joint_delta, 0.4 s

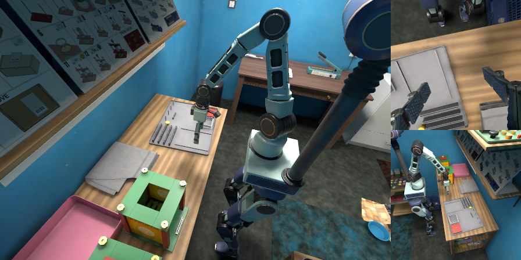R joints 44 19 36 134 -19 31 2, 359 -62 189, 1 2 -100, -7 100 2, 108. Torso joints 425. Base. Camera 210 686 928, 16 -71 -68, -96 -28 7

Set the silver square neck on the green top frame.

R594600431418430491385500 B500500500
